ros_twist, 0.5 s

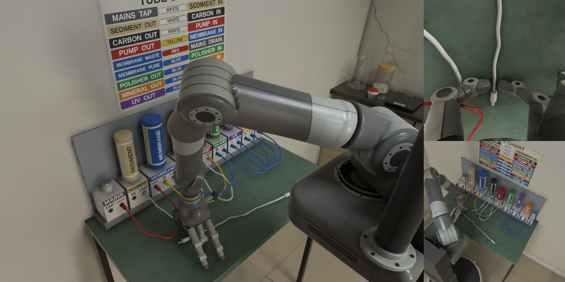R 448 231 865, -2 0 -100, -99 12 2, 13, tips 0 -19 157, 30 124 157, 0 17 160, -30 125 156. Base. Camera -139 623 1715, 65 -53 -55, -63 -78 0

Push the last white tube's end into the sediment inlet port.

twist: {linear: {x: 0.000, y: 0.014, z: -0.004}, angular: {x: 0.00, y: 0.00, z: 0.00}}
gripper: {position: 0.002}
thumb: {thumb_x: 0.000, thumb_y: 0.011, thumb_z: 0.002}
index: {index_x: 0.000, index_y: 0.002, index_z: 0.000}
middle: {middle_x: 0.000, middle_y: -0.012, middle_z: -0.001}
ring: {ring_x: 0.000, ring_y: -0.003, ring_z: 0.003}
cmd_vel: {linear: {x: 0.000, y: 0.000}, angular: {z: 0.000}}
